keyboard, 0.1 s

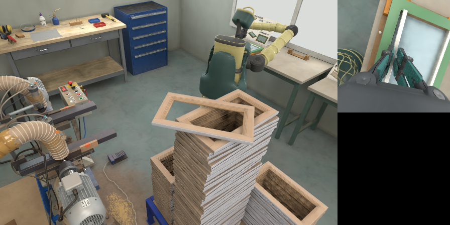R 819 1083 2715, -22 93 30, 81 0 58, 10. Base. Camera 1153, 0 62 78, 100 0 0

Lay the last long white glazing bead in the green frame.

> a3 s1 x10
